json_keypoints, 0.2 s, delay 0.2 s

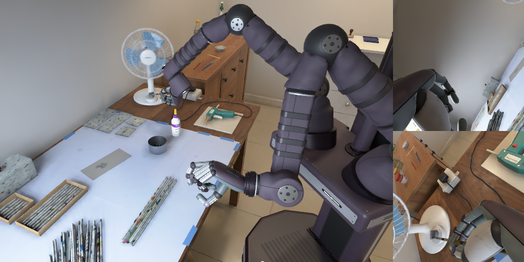R 480 -718 129, 49 -82 -30, -72 -19 -67, 0, tips 14 36 139, 21 46 141, 4 45 140, -13 43 136, -27 44 120. L 599 1 181, 79 -21 -57, -35 61 -71, 16, tips 15 -19 122, 16 -64 122, 7 -35 79, -9 -32 70, -22 -32 62. Camera 789 505 739, -31 -77 -56, -93 36 1
{"right": {"points": [421.4, -620.1, 165.2, 487.5, -716.5, 136.0, 473.1, -720.2, 122.6], "thumb": [14.2, 36.4, 139.0], "index": [20.9, 46.1, 140.7], "middle": [3.7, 44.8, 140.3], "ring": [-12.6, 42.7, 136.2], "little": [-27.4, 44.3, 120.4]}, "left": {"points": [504.0, 26.5, 249.6, 592.7, 12.1, 168.1, 605.2, -9.5, 193.3], "thumb": [14.9, -19.0, 122.0], "index": [15.5, -64.2, 122.4], "middle": [7.0, -34.8, 79.3], "ring": [-8.8, -32.4, 69.8], "little": [-22.3, -31.9, 62.5]}}

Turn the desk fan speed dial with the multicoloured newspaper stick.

{"right": {"points": [423.4, -625.4, 165.0, 489.7, -721.7, 136.0, 475.3, -725.5, 122.6], "thumb": [15.1, 40.0, 138.0], "index": [21.1, 43.7, 139.8], "middle": [3.9, 43.6, 139.7], "ring": [-12.6, 45.7, 136.2], "little": [-27.4, 48.3, 120.4]}, "left": {"points": [504.1, 26.1, 249.5, 592.7, 12.0, 167.8, 605.4, -10.1, 193.5], "thumb": [14.9, -18.9, 122.0], "index": [15.6, -64.3, 122.3], "middle": [7.0, -34.7, 79.1], "ring": [-8.8, -32.3, 69.9], "little": [-22.3, -31.9, 61.9]}}
